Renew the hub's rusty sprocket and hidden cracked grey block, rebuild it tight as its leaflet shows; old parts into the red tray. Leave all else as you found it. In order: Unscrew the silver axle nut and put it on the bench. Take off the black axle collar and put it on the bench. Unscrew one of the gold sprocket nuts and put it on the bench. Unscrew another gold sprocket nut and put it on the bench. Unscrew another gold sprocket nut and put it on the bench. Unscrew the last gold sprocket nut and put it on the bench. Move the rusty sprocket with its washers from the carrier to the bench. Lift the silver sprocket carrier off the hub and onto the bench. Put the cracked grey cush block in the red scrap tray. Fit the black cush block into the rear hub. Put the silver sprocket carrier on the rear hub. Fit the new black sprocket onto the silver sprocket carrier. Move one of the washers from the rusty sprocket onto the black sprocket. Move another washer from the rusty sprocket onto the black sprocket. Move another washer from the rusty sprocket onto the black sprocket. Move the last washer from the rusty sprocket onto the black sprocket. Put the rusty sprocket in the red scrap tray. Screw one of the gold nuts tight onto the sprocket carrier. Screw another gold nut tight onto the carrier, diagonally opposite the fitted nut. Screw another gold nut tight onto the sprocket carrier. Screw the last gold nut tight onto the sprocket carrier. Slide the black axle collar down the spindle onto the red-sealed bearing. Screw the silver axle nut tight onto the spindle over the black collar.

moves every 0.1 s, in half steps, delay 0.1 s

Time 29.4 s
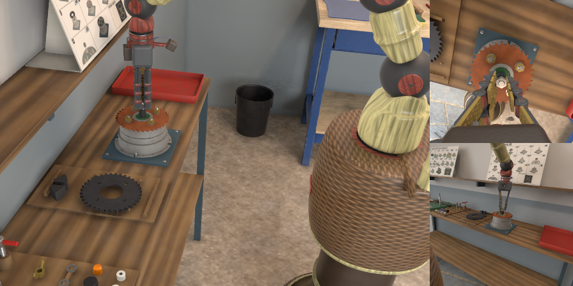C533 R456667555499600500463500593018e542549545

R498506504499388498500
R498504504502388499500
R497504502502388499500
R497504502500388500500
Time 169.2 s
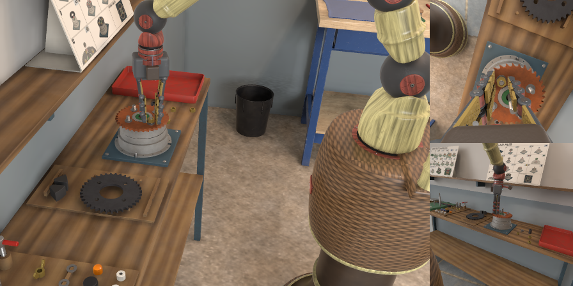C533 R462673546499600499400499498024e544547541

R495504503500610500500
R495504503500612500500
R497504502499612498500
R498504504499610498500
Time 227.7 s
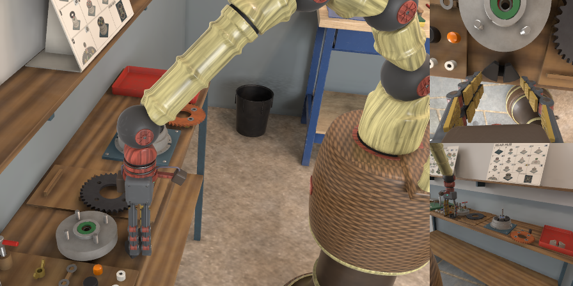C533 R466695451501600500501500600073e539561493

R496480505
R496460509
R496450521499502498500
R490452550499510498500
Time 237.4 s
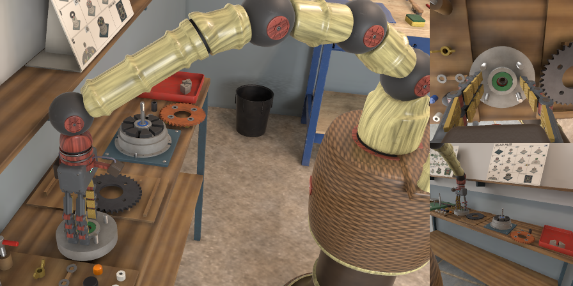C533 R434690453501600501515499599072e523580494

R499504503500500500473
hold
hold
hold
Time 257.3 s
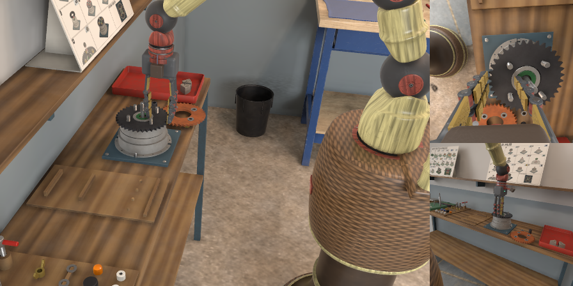C533 R468675553498600500402498518051e548546544

hold
hold
R499500503
R501492502499500498485
R505478504
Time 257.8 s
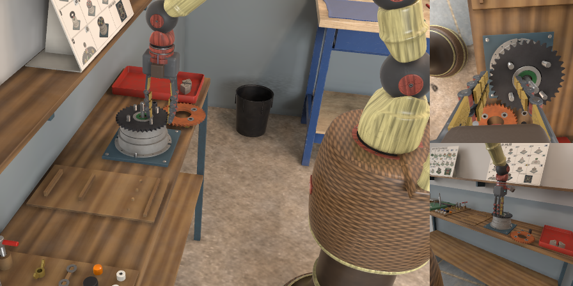C533 R469673553498600499402499518051e548545544

R512470512
R522474536501498497500
R530488561502492496500
R531512586503478493500
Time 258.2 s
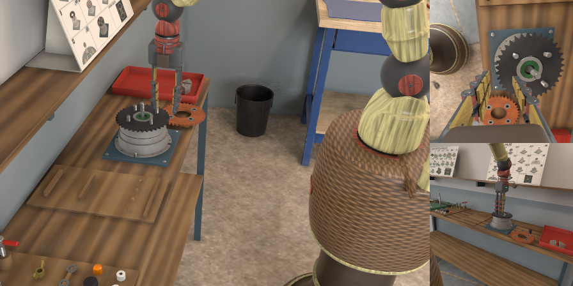C533 R474668560499600500401499515036e553541546

R531536603505462490500
R531552605507450484500
R530556604509444483500
R531558603508442481500
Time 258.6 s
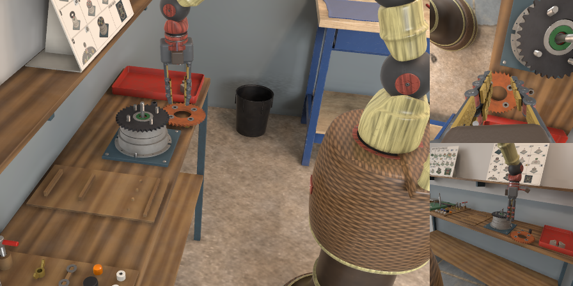C533 R482677582507600505402508481036e550547556

R530556601506442480500
R527556591505448481500
R520552576504458484500
R510540548503472489500
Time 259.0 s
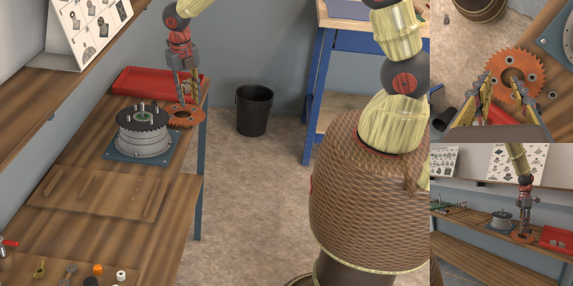C533 R490689602518598512420522444036e545556566

R502526522502486496500
hold
R498506504
R495504503
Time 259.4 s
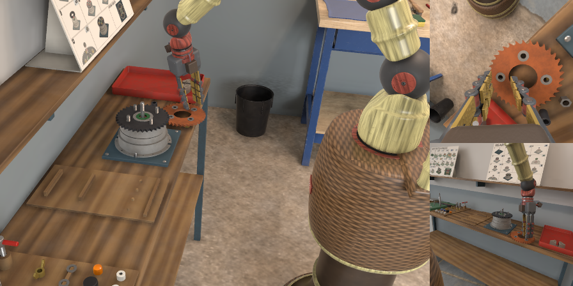C533 R490691604518597514422523442036e544558567

hold
R495504503499500498500
hold
R497506502
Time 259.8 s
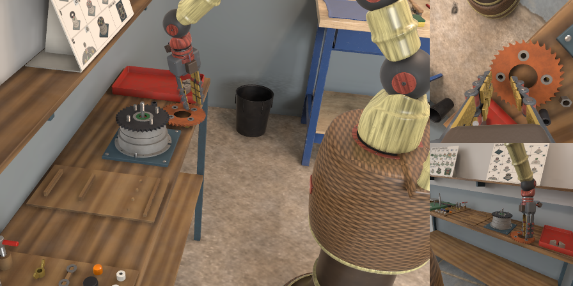C533 R490691604518597514422523442036e544558567

R497510502501502497500
R497514502
R497516502501502497500
R497520502
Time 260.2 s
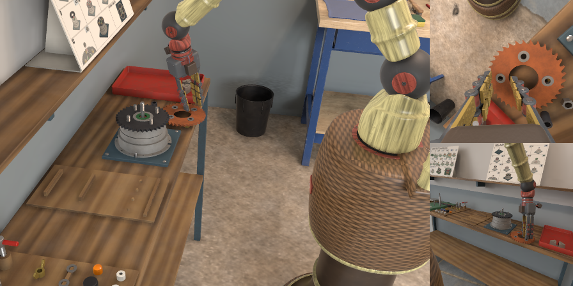C533 R490693604520597514422524443036e542560567

R497522502
R497520502
R497516502
R494512501500500500489
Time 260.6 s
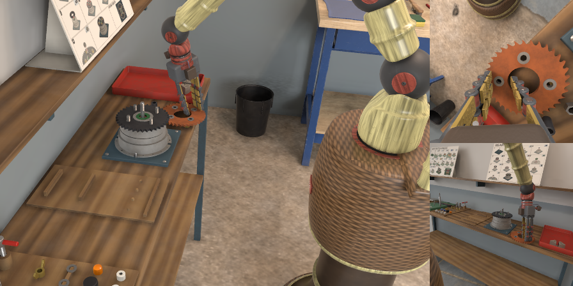C533 R490697603520597514422525443036e541562568

R489508497
R485506495
R481506492
R484506493
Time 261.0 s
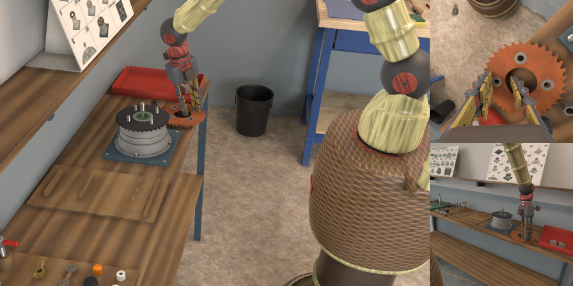C533 R488697602520597514422525443036e540563567

R489508497
hold
R497510502
R498510504
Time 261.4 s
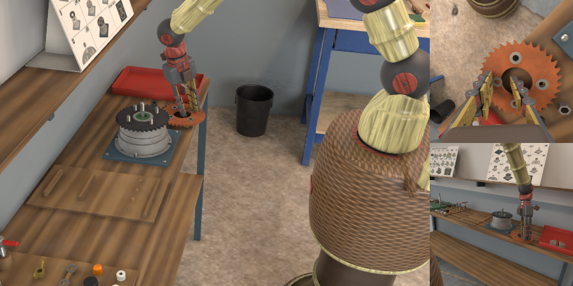C533 R488697602521597515422525443029e540563566

R498512504
R497512502498500501494
hold
hold
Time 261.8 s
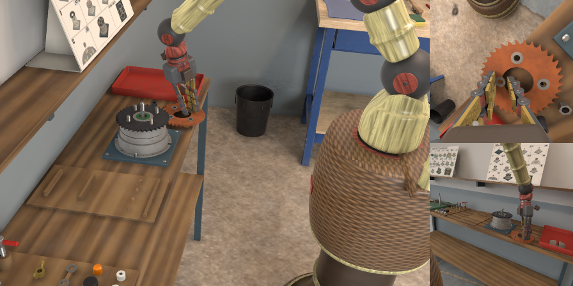C533 R488697602520597515422525443019e540563566

hold
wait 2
R497508502
R497504502
R497498502
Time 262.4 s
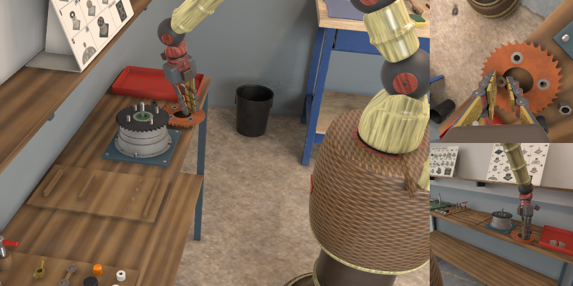C533 R488697602521597514422525443019e540563566

R498494504
R498490504
R497492502
hold
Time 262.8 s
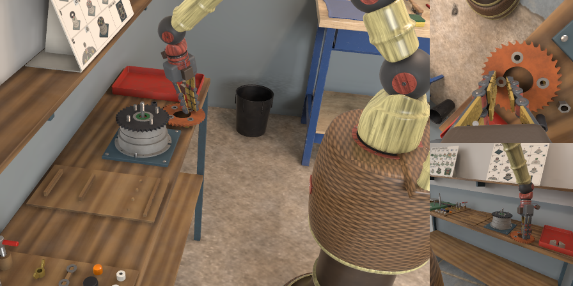C533 R488695602520597514422525443019e541561566

R495502503
hold
hold
hold
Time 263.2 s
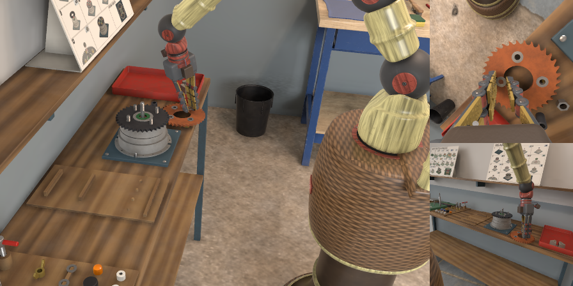C533 R488694602520597514422525443019e541561566

R497498502
R497490502
R495480503
R494470501
R492460495499504498500
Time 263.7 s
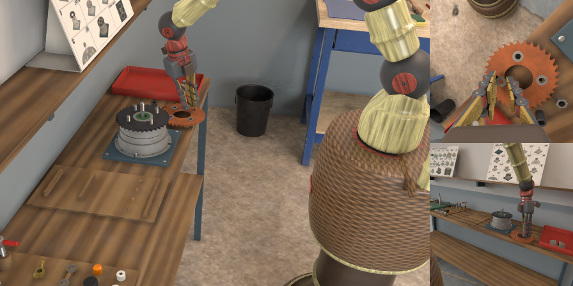C533 R488690602520597514422524443019e543558565

R488452488499508498500
R480448479499514498500
R474448469500520500500
R468452459500526500500
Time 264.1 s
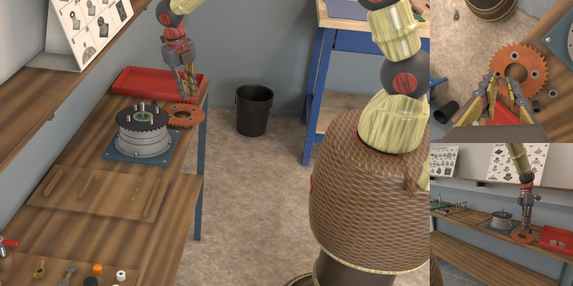C533 R486679598521597512417524449019e544553562

R464456452499528498500
R461464447499532498500
R459474443499536498500
R457486440499536498500
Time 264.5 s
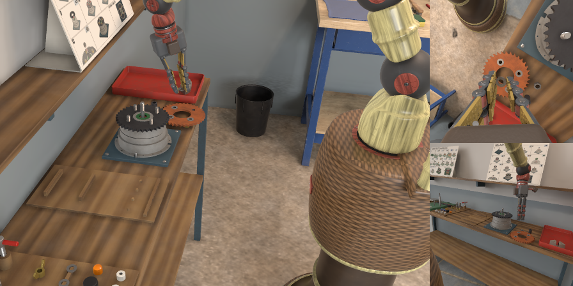C533 R479669586524597508408525469019e542552557

R456496438497536499500
R459502440498536501500
R462502444498534501500
R466504451500530500500
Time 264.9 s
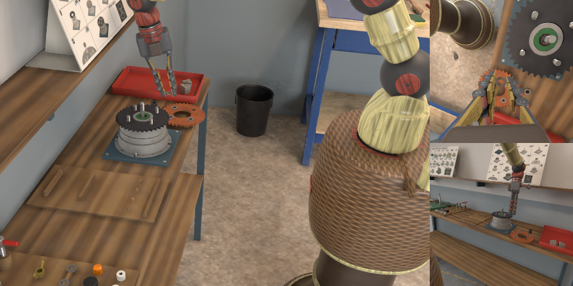C533 R470667573525597501403525495019e538555553

R467506457500526500500
R473512467497520499500
R480516475497516499500
R487518487500510500500
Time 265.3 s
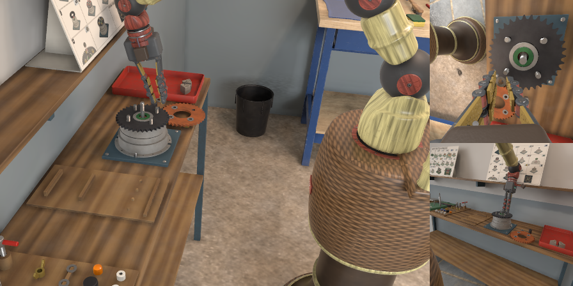C533 R465668564525597496404525512019e534558551

R491514496
R494510501
R495506503498500501500
hold
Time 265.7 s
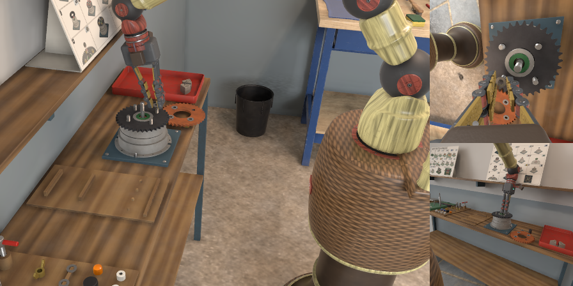C533 R464670562525597496404525515019e534558551

hold
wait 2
R497506502
hold
R497508502
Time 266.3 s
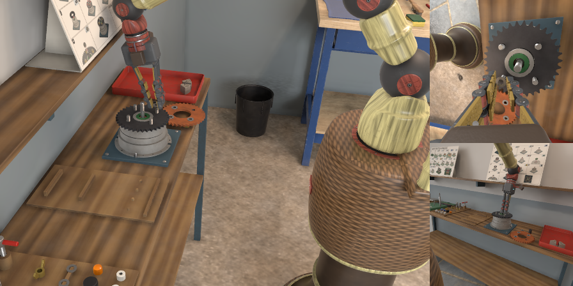C533 R464671562524597495404525515019e534558551

hold
R497508502
R495508503
R497508502
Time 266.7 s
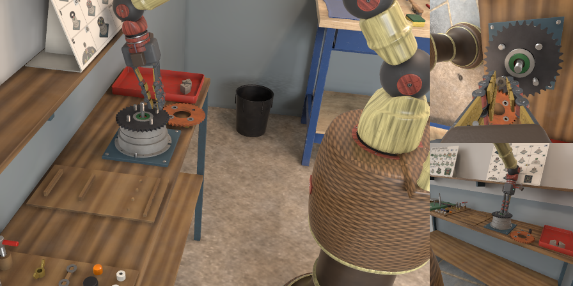C533 R464671562524597495404525515019e534559551

R497508502
hold
hold
hold
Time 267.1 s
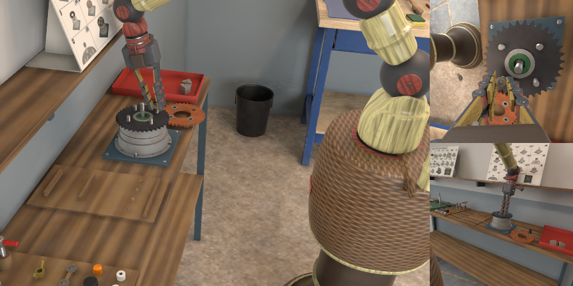C533 R464672562524597495404524515019e534559551

R495504503500500500506
hold
hold
hold
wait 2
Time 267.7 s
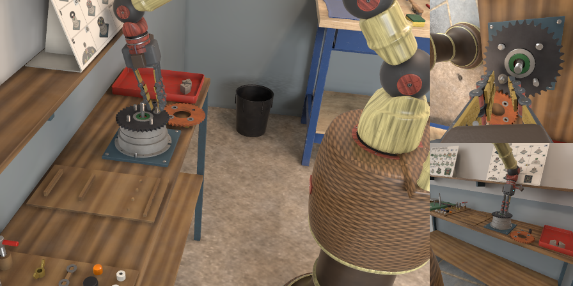C533 R464672562524597495404524515025e534559551

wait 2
R495496503499500498511
R499488505499502498500
R510484520500504500500
R524486537500510500500
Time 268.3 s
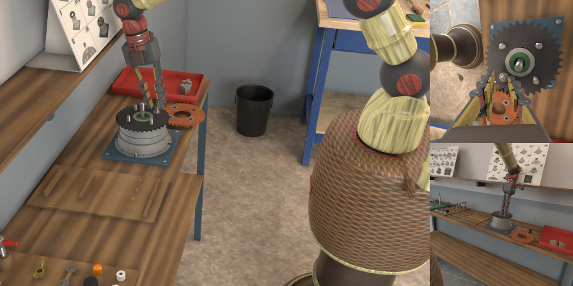C533 R466669565524597495405524517032e535557552

R545510559501530502500
R557538575501550502500
R561564582500562500500
R557576580499568498500
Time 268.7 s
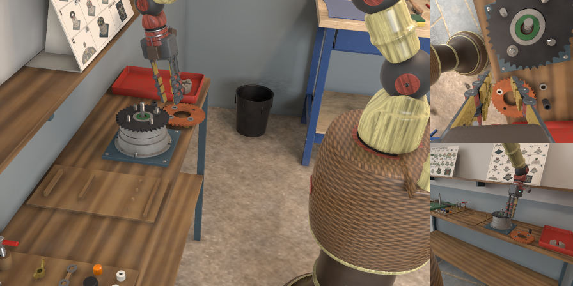C533 R478675578520597488415523547036e541555561

R552578571501566497500
R544570558501556497500
R527550537501536497500
R511532519501518497500
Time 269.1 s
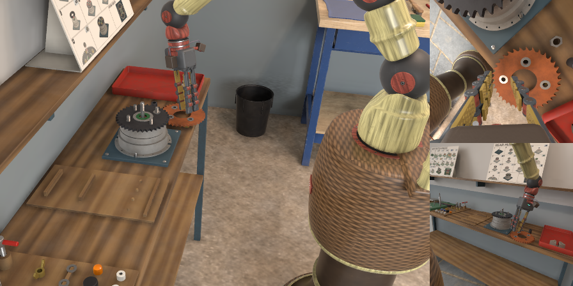C533 R488689590515597480441525577036e544560572

R498514508
hold
R498504504
hold
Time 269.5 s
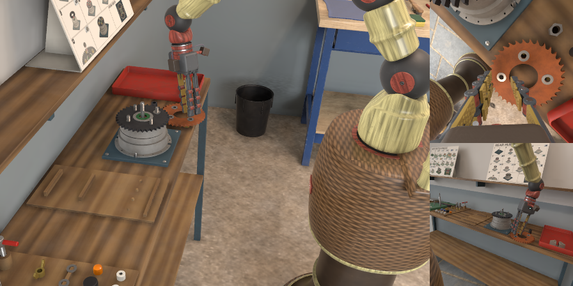C533 R489691591515597480443525578036e544561572

hold
R495508503
R494514501
R493518500
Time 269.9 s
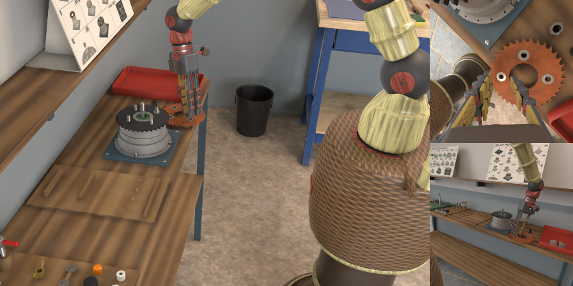C533 R489692591515597480443525578036e544561572

R494520501
R495522503
R497522502
R497518502
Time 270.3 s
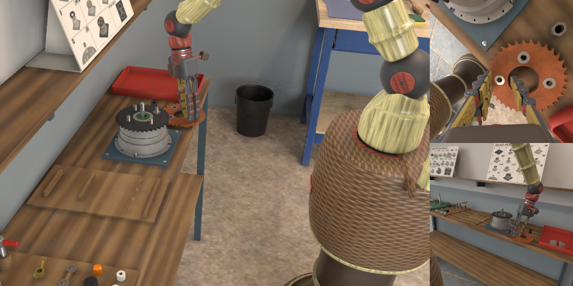C533 R488696590515597480443525578036e542564573

R495514503501498502489
R492510507
R490506511500500500500
R486506515
